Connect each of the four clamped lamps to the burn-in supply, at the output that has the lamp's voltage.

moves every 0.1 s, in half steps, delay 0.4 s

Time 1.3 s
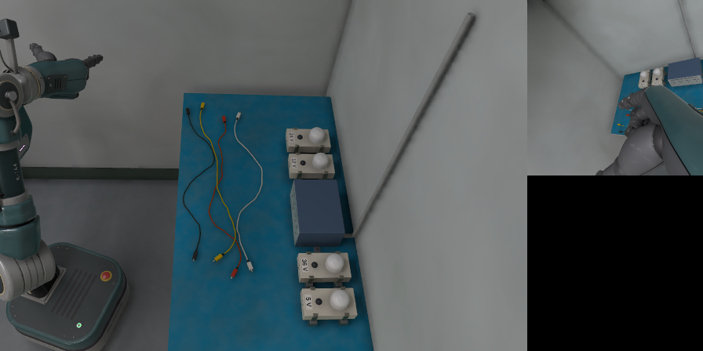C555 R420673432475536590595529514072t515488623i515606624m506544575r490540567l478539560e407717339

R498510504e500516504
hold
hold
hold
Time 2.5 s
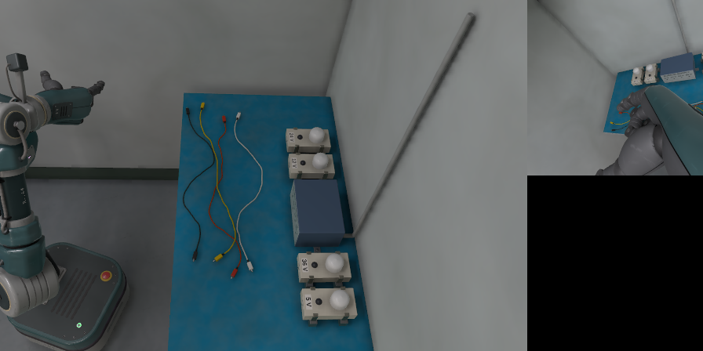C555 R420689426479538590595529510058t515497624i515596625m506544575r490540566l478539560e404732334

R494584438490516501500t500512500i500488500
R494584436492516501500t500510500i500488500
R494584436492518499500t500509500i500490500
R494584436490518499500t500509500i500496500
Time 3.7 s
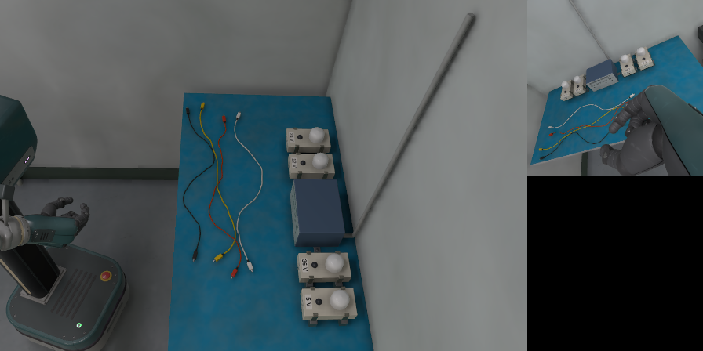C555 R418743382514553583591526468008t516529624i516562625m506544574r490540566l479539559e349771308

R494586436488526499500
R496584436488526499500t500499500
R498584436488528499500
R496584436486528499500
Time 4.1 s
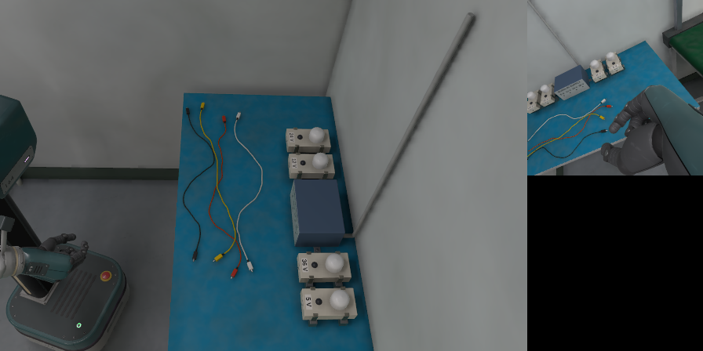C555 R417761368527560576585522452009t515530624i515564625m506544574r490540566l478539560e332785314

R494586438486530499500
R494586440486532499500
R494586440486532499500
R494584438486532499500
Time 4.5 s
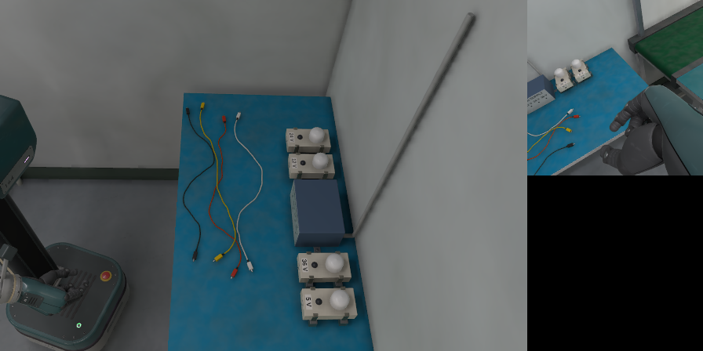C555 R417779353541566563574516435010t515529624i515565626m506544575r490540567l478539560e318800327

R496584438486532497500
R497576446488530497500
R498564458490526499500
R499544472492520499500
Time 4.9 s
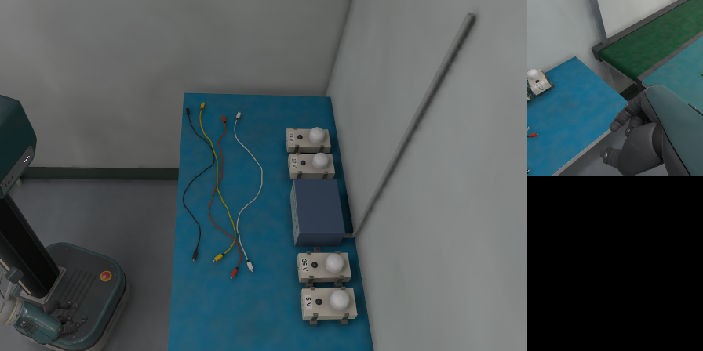C555 R415797339554571545558508419010t515529624i515565626m506544575r490540567l478539560e307809343

R500528484494512501500
R501514494
hold
R500500502
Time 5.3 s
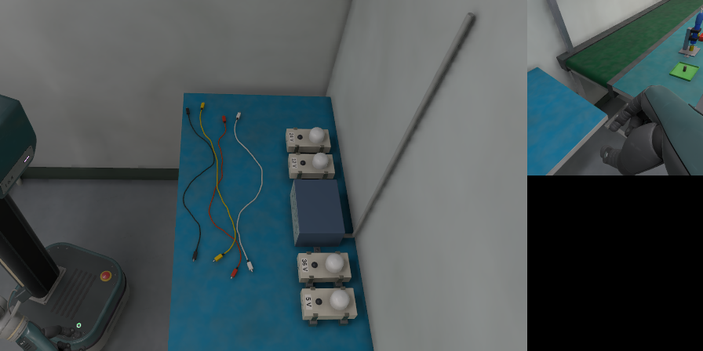C555 R415811329561573529542501409010t515529624i515565626m506544575r490540567l478539560e303814356

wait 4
R500498504
hold
hold
hold
B501501502
B504505509
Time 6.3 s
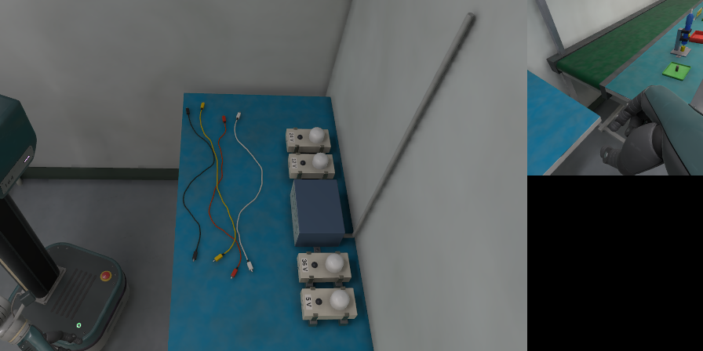C555 R415812328562574527540500408010t515529624i515565626m506544575r490540567l478539560e304815357

B508512519
B513519530
B518525541
B522531550
B525537559
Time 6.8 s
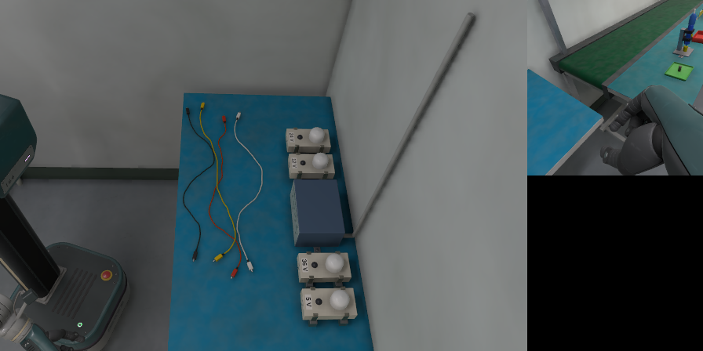C555 R419812331561574529543500410010t515529624i515565626m506544575r490540567l478539560e308815358

B527542565
B529545572
B531548576
B532550580
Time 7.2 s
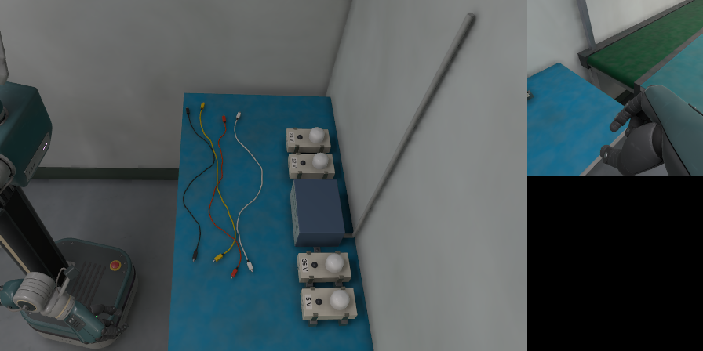C555 R445812353556574537555500416010t515529624i515565626m506544575r490540567l478539560e330815364

B533551582
B533552582
B533551581
B531550578
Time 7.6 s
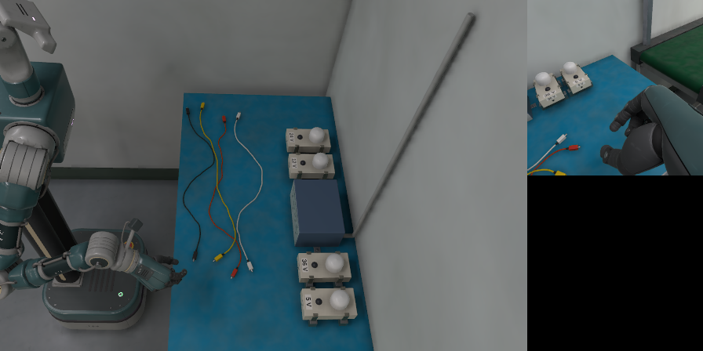C555 R478812394547574548572500431010t515529624i515565626m506544575r490540567l478539560e364815379

B530547574
B528543569
B526538562
B522533555
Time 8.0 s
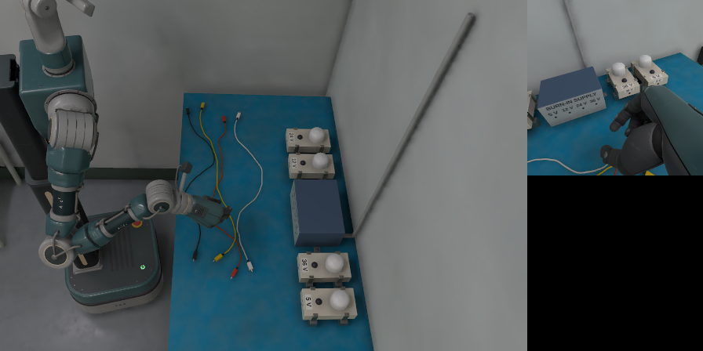C555 R502812446534574558586500450010t515529624i515565626m506544575r490540567l478539560e395815404

B519528545
B515522536
B511515525
B506508515
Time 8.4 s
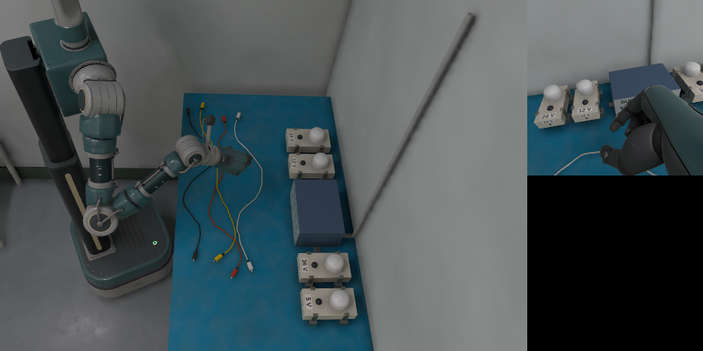C555 R512812489522574563594500467010t515529624i515565626m506544575r490540567l478539560e414815428

hold
hold
hold
hold
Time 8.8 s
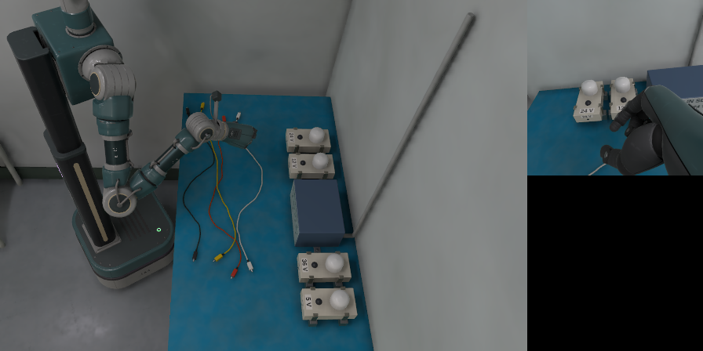C555 R514812509517574565597500475010t515529624i515565626m506544575r490540567l478539560e421815439

hold
hold
hold
hold
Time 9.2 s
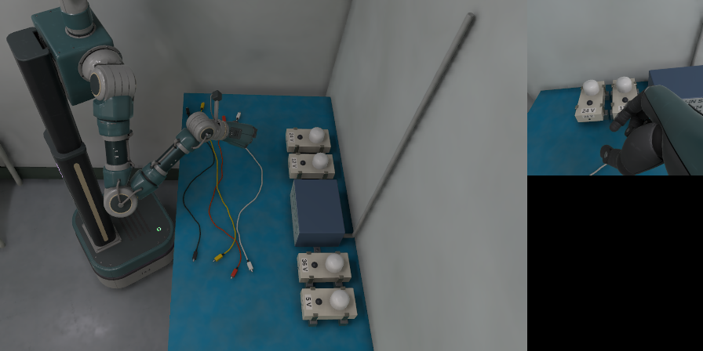C555 R513812508517574565597500474010t515529624i515565626m506544575r490540567l478539560e421815439

R494512523
R488528545
R482542568
R480550582
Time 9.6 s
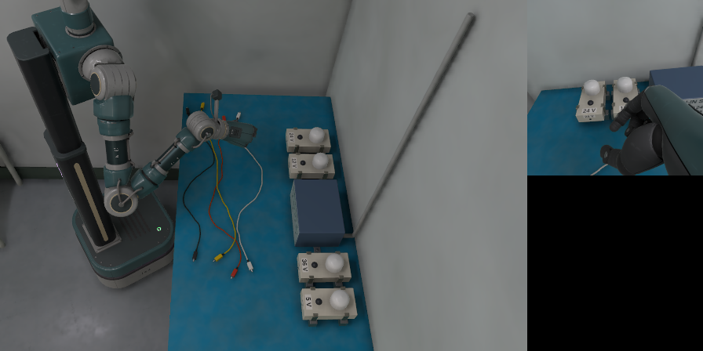C555 R513812508517574565597500475010t515529624i515565626m506544575r490540567l478539560e421815439

R479556590500502500500
R477558591
R477558591e476524567
R477558591e496514541
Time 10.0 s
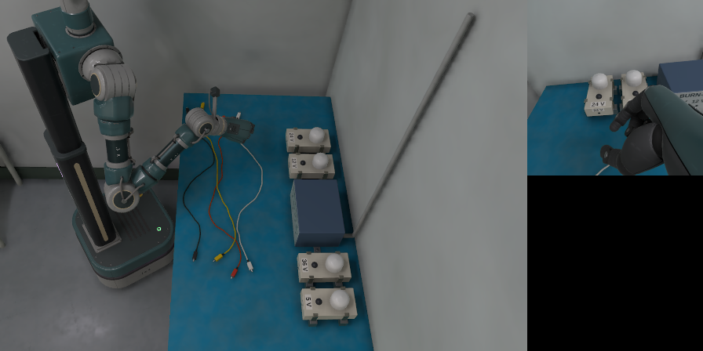C555 R511820521517574565597500475010t515529624i515565626m506544575r490540567l478539560e419821449

R478560587502502500500e512506521
R480562582e518506518
R481562574e522506518
R482554564e525504514
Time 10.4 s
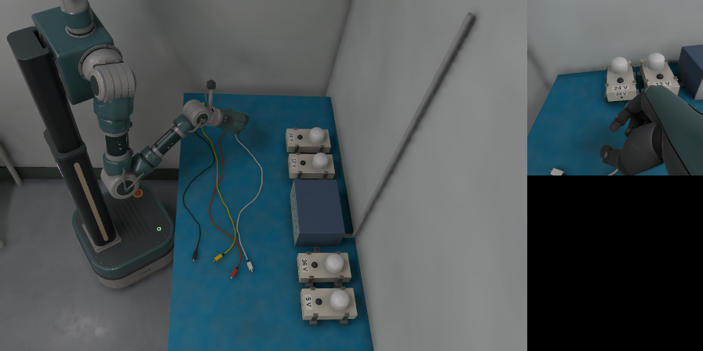C555 R506833540518574565597500474010t515529624i515565626m506544575r490540567l478539560e416826463

R488536539e517502508
R494516519e507500505
R496504504
hold
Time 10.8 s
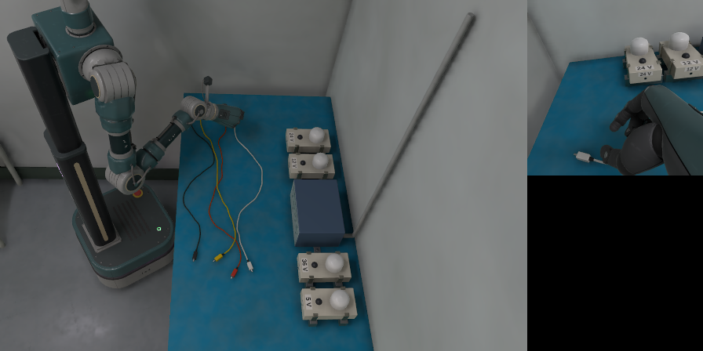C555 R503846556519574565596500473010t515529624i515565626m506544575r490540567l478539560e420828467

hold
R498500500
hold
R498500498
hold
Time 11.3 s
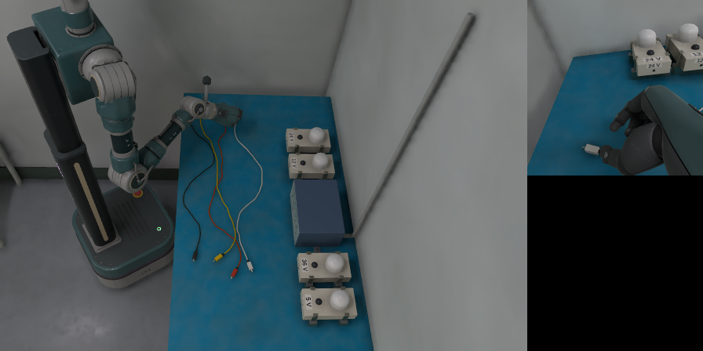C555 R502848558518573565596500473010t515529624i515565626m506544575r490540567l478539560e421828468

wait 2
R499512510t500498500i500502500
R502526520
R507536529e525502510
R509540533e537500508
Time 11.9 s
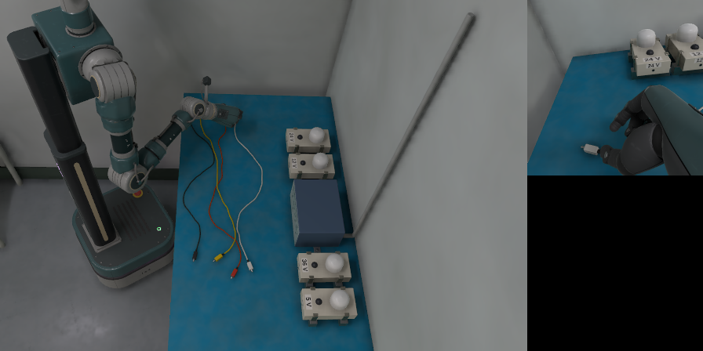C555 R502848558518573565596500473010t515529624i515565626m506544575r490540567l478539560e420828467

R511542529500498500500e525502514
R507538527e519502514
R502530522e523500508
R501522512e520498502
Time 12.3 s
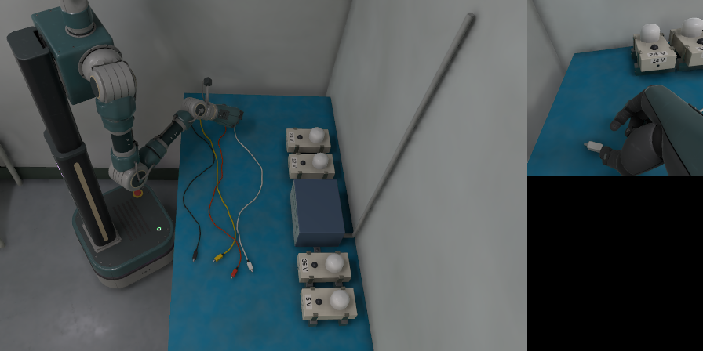C555 R503854563519573565596500473013t515527624i515566626m506544575r490540567l478539560e424828470

R499514506e510498501
R498508502
R498506500
hold
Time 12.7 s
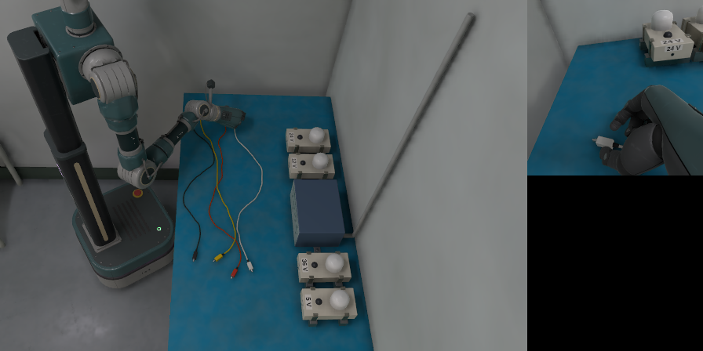C555 R505862568518573566597500474013t515527624i515566626m506544575r490540567l478539560e428828472

hold
hold
R498502500
R500504502
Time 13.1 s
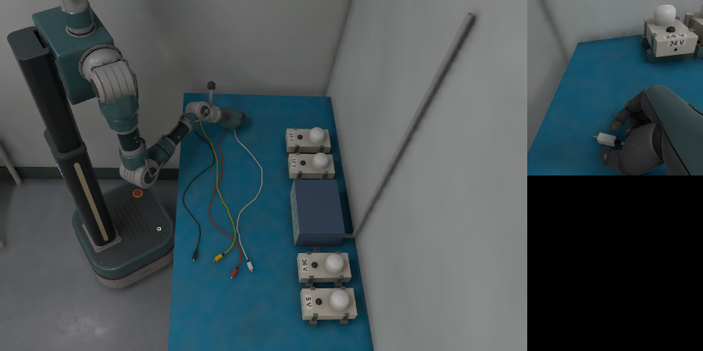C555 R505863568518573566597500474013t515527624i515566626m506544575r490540567l478539560e429828472

R500504502
hold
hold
hold
R500502500
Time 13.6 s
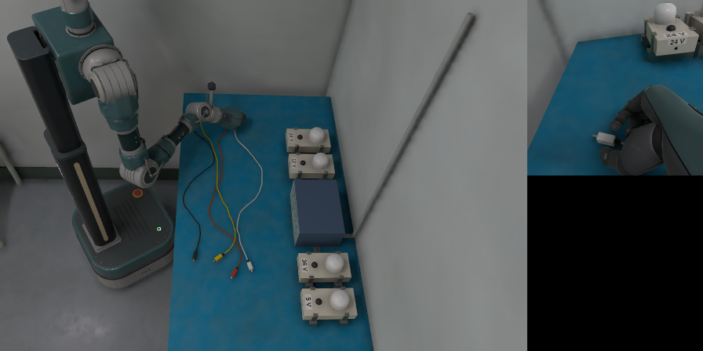C555 R505864568518573566597500474013t515527624i515566626m506544575r490540567l478539560e429828473

R502506502
hold
hold
hold
hold
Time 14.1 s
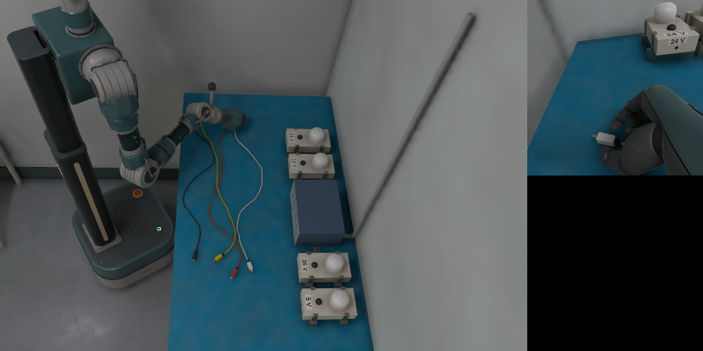C555 R506865568518573566597500474013t515527624i515566626m506544575r490540567l478539560e429828473

hold
R500502500
R500506500
R500504502
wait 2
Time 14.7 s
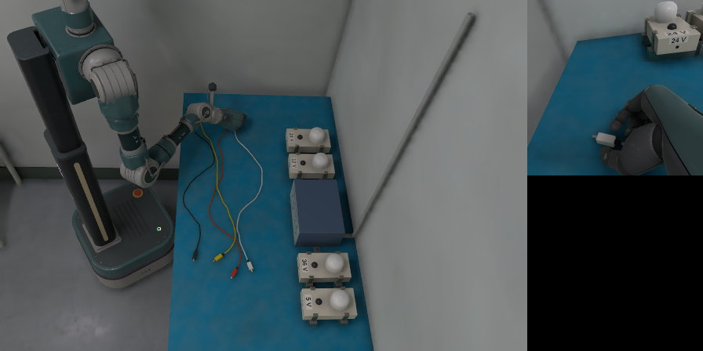C555 R506865568518573566597500474013t515527624i515566626m506544575r490540567l478539560e429828473

hold
R500502500
R502506500
hold
hold
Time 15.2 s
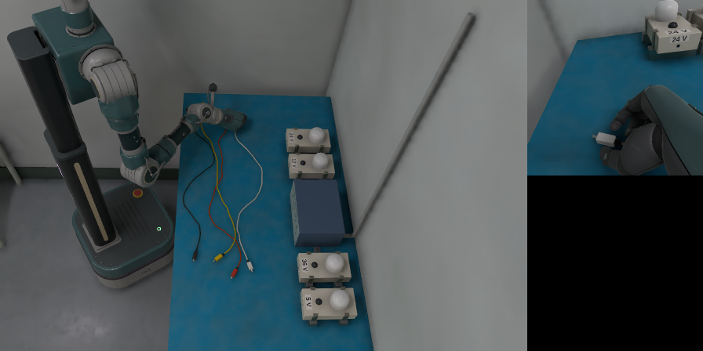C555 R506866569518573566597500474013t515527624i515566626m506544575r490540567l478539560e429828474

hold
hold
R498502502
R500506502
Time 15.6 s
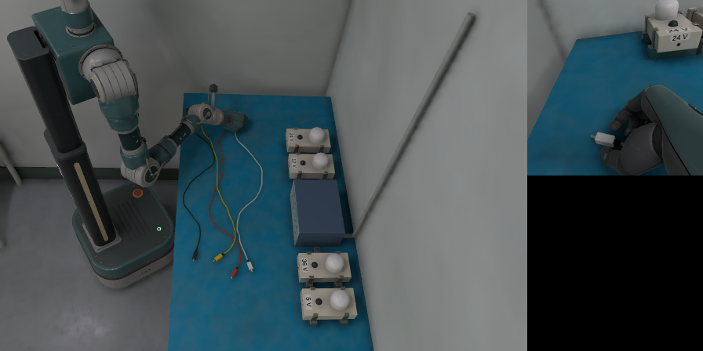C555 R507867568518573566597500474013t515527624i515566626m506544575r490540567l478539560e429828474

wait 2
R496500500
R492498501t499503500i500497500
Rt499505500i500494500
Rt499505500
Rt499504500i500494500
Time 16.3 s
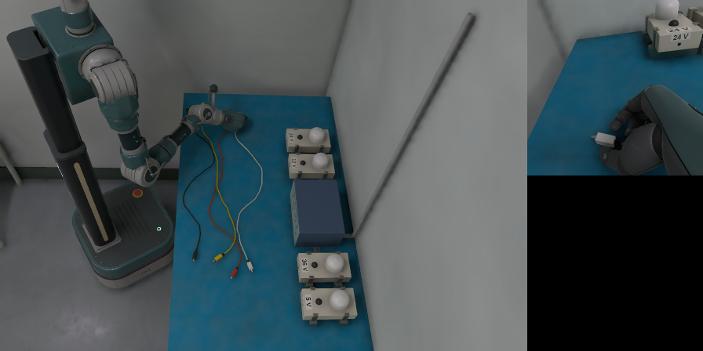C555 R507867569518573566597500474013t516527624i515566626m506544575r490540567l478539560e429828474

Rt500504500i501494500
Rt500504500i501494500
Rt500501500
Rt500508498i501491497m500500499r500500498l501500499
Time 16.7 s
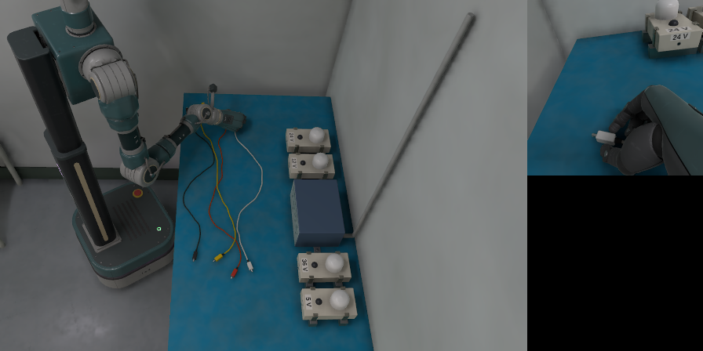C555 R506867569518573566597500474006t515531624i515561626m506544575r490540567l478539560e429828474

Rt501515495i503485494m500500497r500500497l501500497
Rt501512496i502489495r500500497
R498496502t500509497i501492497m500500497r500500497l501500497
R496484500500506500500m500500497r500500497l501500497
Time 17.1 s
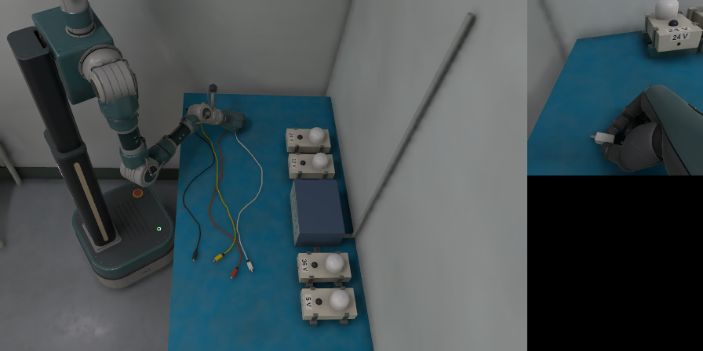C555 R506867569518573566597500474003t516533625i516557627m506544575r490540567l478539560e429828474

R496466500500514500500m500500497r500500497e501502506
R497444494500524498500m500500497r500500497l500500498e511500505
R501428486500532498500e517498506
R508432461502538500500t502509497i502490496m500500497r500500497l500500498e502500504
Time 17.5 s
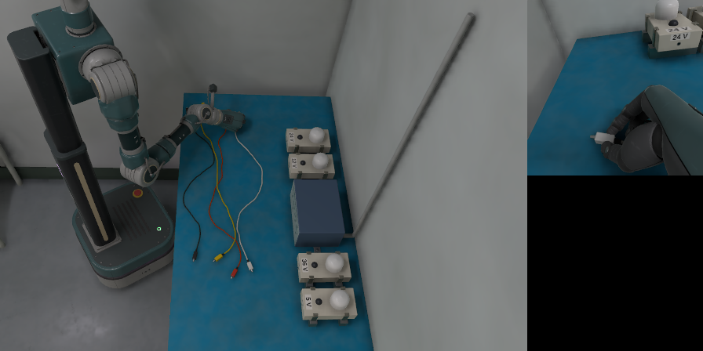C555 R506867569518573565596500474001t515534624i516556626m506544571r490540563l479539556e428828475

R516448438502538500500t502511496i502488495m500500497l500501498e499500492
R522470419502538498500t502514496i502486495m500500497r499501498e494498480
R528488413500536498500t501516495i502485494m500500497l500501499e488498481
R528498411500536498500t502518494i503483493m500501498r500501499l500501499e483500486
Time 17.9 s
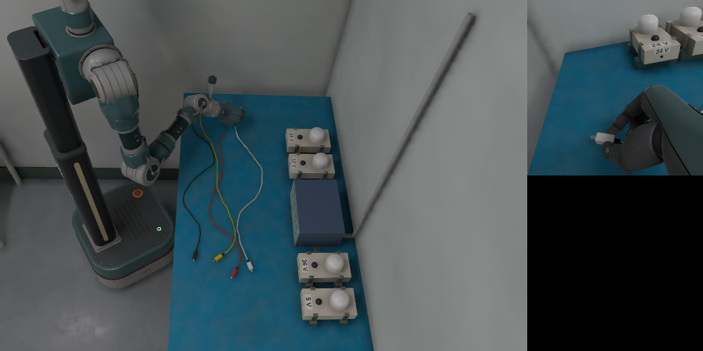C555 R507854566530573561590499456001t515534624i516556626m506544568r491540559l479539554e430828476

R528502413500538500500t502516495i503485494m500501498r500501499e483500490
R528500413502538498500t501513496i502487495r500501499l500501499e496496484
R528500413502538498500t501511496i502489496r500501499e502496484
R530500411500536498500t501508497i501492497r500502499e501498490
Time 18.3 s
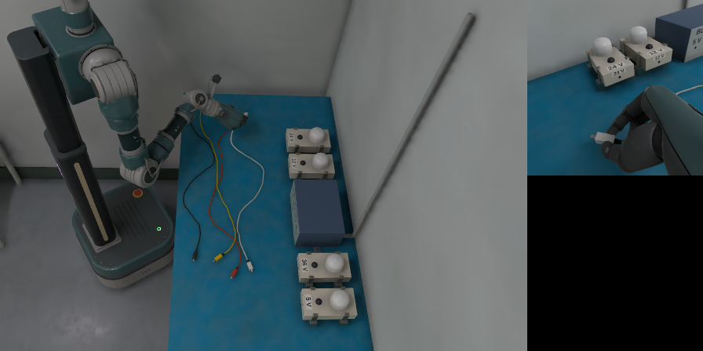C555 R513849549546572551574499433001t516534624i516556625m506544564r490541557l479541552e427828472

R530500413500536500500e500500498
R530500415500538500500t501509498e502500502
R532502417500538498500e509500507
R545514429502538498500e522502520
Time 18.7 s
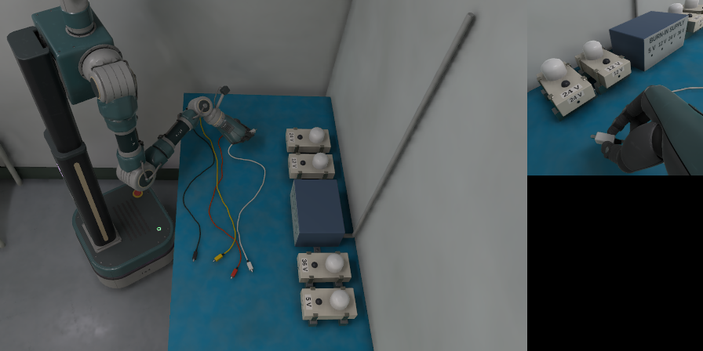C555 R520849529560571537553500415002t516534624i516556625m506545563r490542556l478542551e427828469

R557526446502538498500e536502537
R560536472500538500500t501510497i502491497e555500551
R552538495500534500500t501512496i502489496e567494548
R535526505500522500500t501514495i502487495e551492531
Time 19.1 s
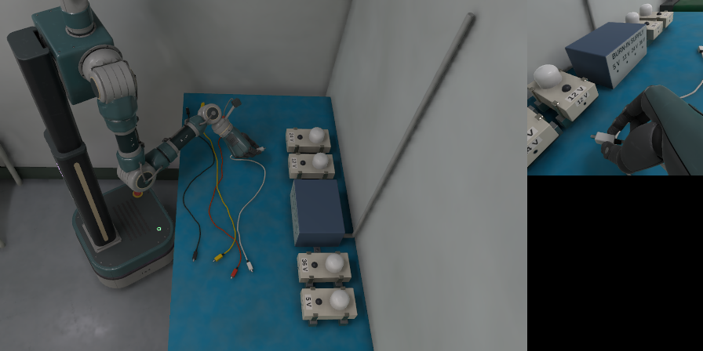C555 R528850511568571520529500404002t516533624i516556625m506545562r490543556l478542551e429828471

R514510503500510500500t501516495i502485494
Rt501513496i502486495
R498498500t501508498i502491497
hold
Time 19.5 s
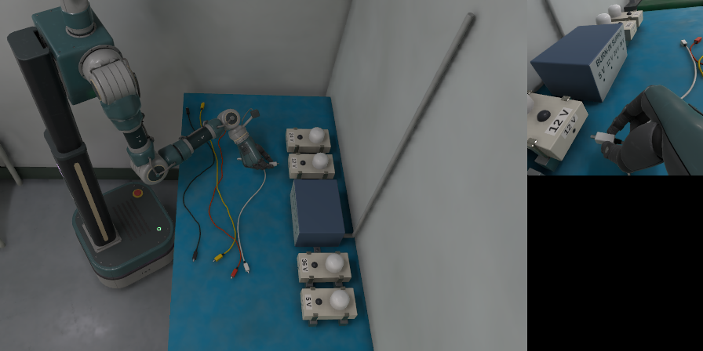C555 R540857505571570503504500400002t516534624i516556625m506545562r490543556l478542551e440827480

Ri501491497
hold
hold
R496496500
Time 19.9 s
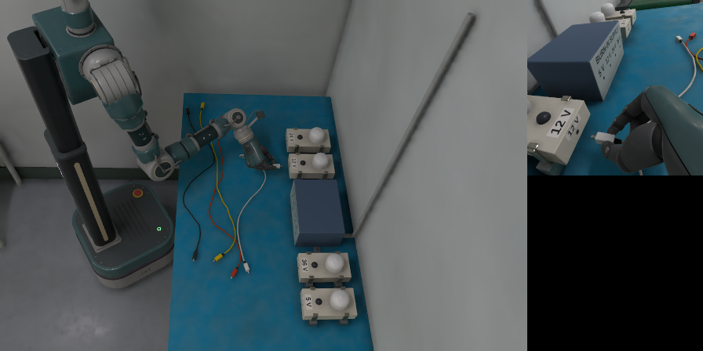C555 R541858505571570501502500400002t516534624i516556626m506545562r490543556l478542551e441827480

hold
hold
hold
R504498500
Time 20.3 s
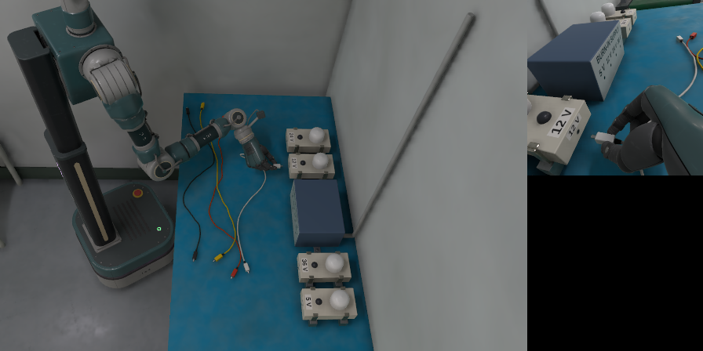C555 R541858505571570501502500400002t516534624i516556625m506545562r490543556l478542551e441827480

R510498499500498498500
R514498499
R514498497
R512496499500500498500
R512498499
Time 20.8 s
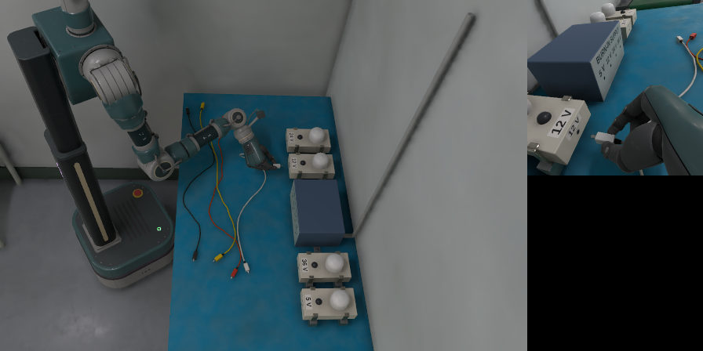C555 R542858505571570501502500400002t516534624i516556625m506545562r490543556l478542551e442827480

R510498501500498498500
R508498501
R506498501
R506498501
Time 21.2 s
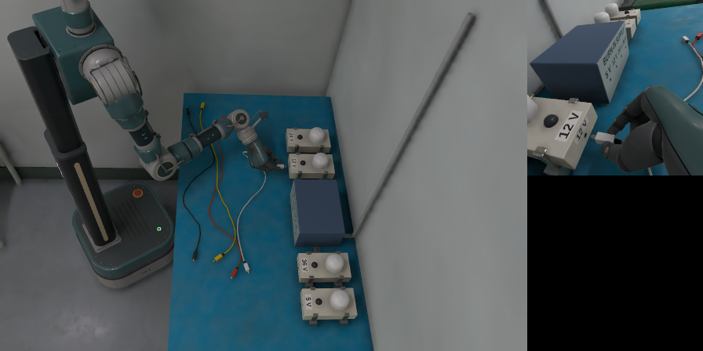C555 R545858504572569502503500400002t516534624i516556625m506545562r490543556l478542551e444826481

R508498503
R511498505t501510497
R515498507t502512496i502488496
R515498507t502514495i502486495
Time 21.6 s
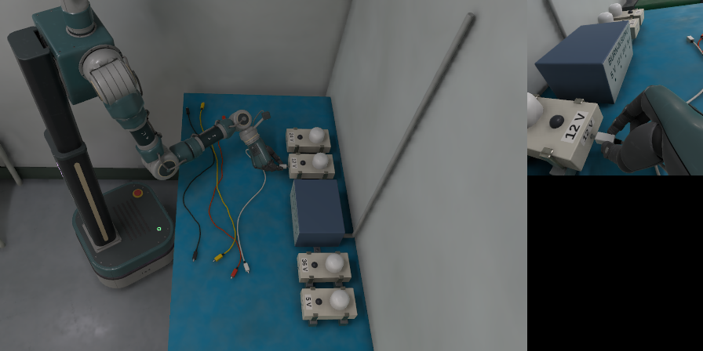C555 R547858504572569502503500400002t516534624i516556625m506545562r490543556l478542551e445826481

R513498507t502515495i503484494
R511498507t502516494i503481492
R509500509t502518494i504479491
R509500511t503517494
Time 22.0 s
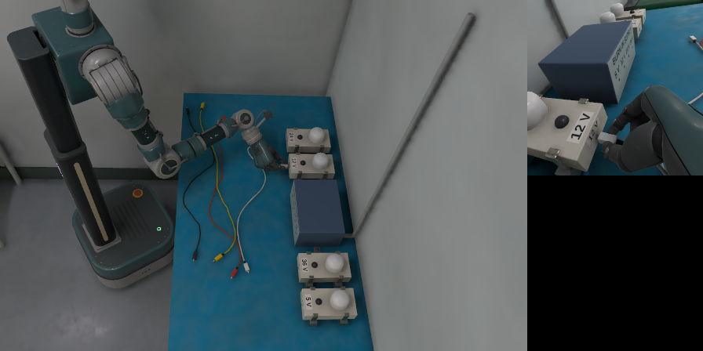C555 R550858505572569502503500400002t516534624i516557626m506545562r490543556l478542551e447825483

hold
Ri504479491
hold
hold
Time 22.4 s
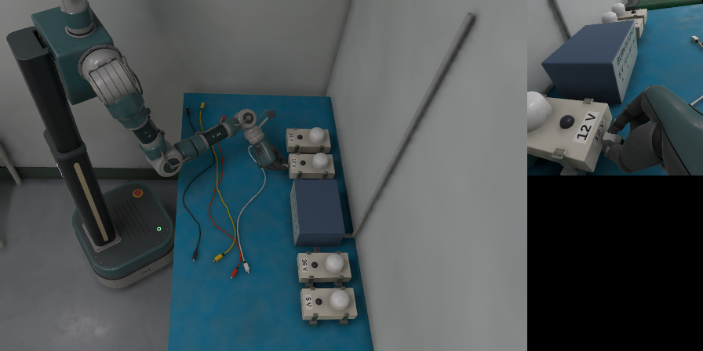C555 R551858505572569501503499400000t515536623i516558626m506545562r490543556l478542551e448825484

R502498502
R500500496
R497500494
R498498496t502512496i503484494
Rt501504499i501495499
Rt499500500i500501500
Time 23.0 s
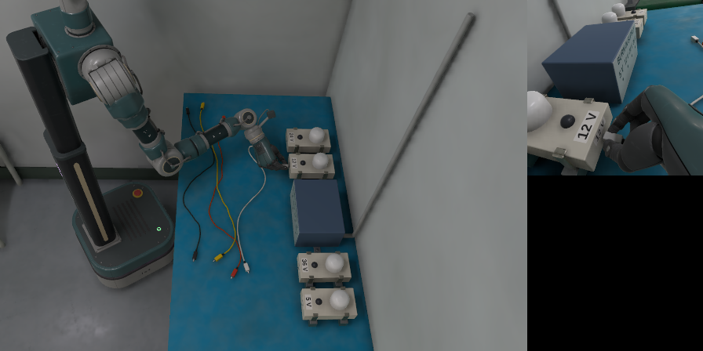C555 R551858505572569502503500400000t515536623i516558626m506545562r490543556l478542551e448825483

Rt500499500i500502500
R498500498t500499500i499502500
Rt500498500i499502500
Rt500497500i499503500
